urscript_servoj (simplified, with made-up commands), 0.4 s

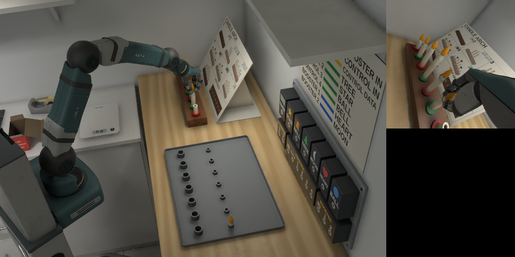R joints -2 26 96 21 0, 675 35 129, 0 0 -100, 100 3 0, 4, tips 13 36 123, 25 57 127, 5 52 123. Torso joints 568. Base. Camera -260 -1078 1131, 49 59 -64, 73 -68 -7
servoj([-0.0324, 0.4477, 1.6758, 0.3701, 0.0025])
rq_move(246)
set_thumb([0.013, 0.036, 0.123])
set_index([0.025, 0.057, 0.127])
set_middle([0.005, 0.052, 0.123])
set_torso([0.568])
set_base([0.000, 0.000, 0.0000])

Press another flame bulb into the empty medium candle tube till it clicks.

servoj([-0.0327, 0.4522, 1.6772, 0.3654, 0.0019])
rq_move(218)
set_thumb([0.014, 0.030, 0.124])
set_index([0.025, 0.065, 0.127])
set_middle([0.005, 0.058, 0.124])
set_base([0.000, 0.000, -0.0005])
